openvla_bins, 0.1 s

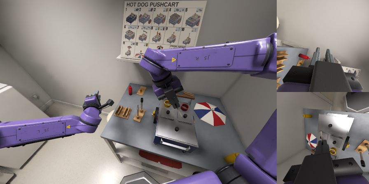R 158 51 394, 52 70 48, -85 43 30, 5. L -243 16 541, -23 -49 84, -9 -85 -52, 22. Base. Head -12 43. Camera 596, 0 -73 -68

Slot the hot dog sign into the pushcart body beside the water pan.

132 137 118 112 115 113 0 128 128 128 128 128 128 59 128 128 128 128 128
